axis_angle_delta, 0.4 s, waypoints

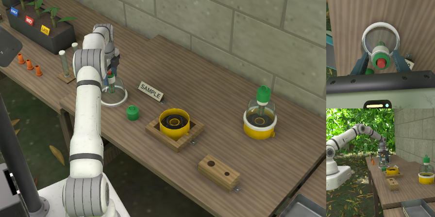R 393 636 109, -1 1 -100, 83 56 0, 55. Camera -85 -791 1371, 32 64 -70, 88 -48 -4

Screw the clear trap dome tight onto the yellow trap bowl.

position: 0.0 0.0 -0.1; rotation: 0.90 -0.43 -0.05 0.1; gripper: 2.9
